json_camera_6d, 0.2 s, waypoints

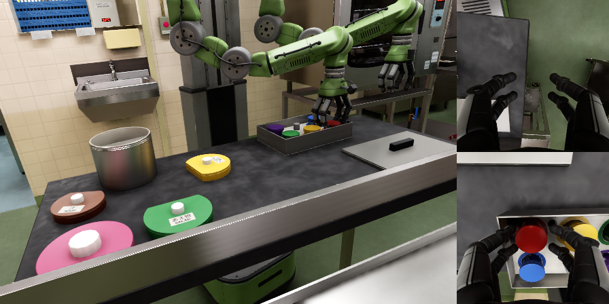R 344 -99 993, 8 92 39, -90 23 -37, 54, tips 19 -35 147, 18 35 147, -18 36 147, -18 -35 147. L 606 -234 1081, 8 92 39, 89 -23 38, 54, tips 19 35 147, 18 -35 146, -18 -35 146, -18 36 147. Base. Camera 376, -7 -92 -39
{"right": {"position": [0.344, -0.099, 0.993], "rotation": [0.431, 0.320, -0.844, -0.899, 0.231, -0.372], "gripper": 0.054, "thumb": [0.019, -0.035, 0.147], "index": [0.018, 0.035, 0.147], "middle": [-0.018, 0.036, 0.147], "ring": [-0.018, -0.035, 0.147]}, "left": {"position": [0.606, -0.234, 1.081], "rotation": [-0.440, -0.317, 0.840, 0.895, -0.233, 0.380], "gripper": 0.054, "thumb": [0.019, 0.035, 0.147], "index": [0.018, -0.035, 0.146], "middle": [-0.018, -0.035, 0.146], "ring": [-0.018, 0.036, 0.147]}, "base": [0.000, 0.000, 0.000]}

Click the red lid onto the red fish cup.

{"right": {"position": [0.344, -0.099, 0.994], "rotation": [0.430, 0.320, -0.844, -0.900, 0.229, -0.372], "gripper": 0.054, "thumb": [0.019, -0.035, 0.147], "index": [0.018, 0.035, 0.147], "middle": [-0.018, 0.036, 0.147], "ring": [-0.018, -0.041, 0.147]}, "left": {"position": [0.606, -0.234, 1.081], "rotation": [-0.440, -0.318, 0.840, 0.895, -0.232, 0.381], "gripper": 0.054, "thumb": [0.019, 0.035, 0.147], "index": [0.018, -0.035, 0.146], "middle": [-0.018, -0.035, 0.147], "ring": [-0.018, 0.036, 0.147]}, "base": [0.000, 0.000, 0.000]}
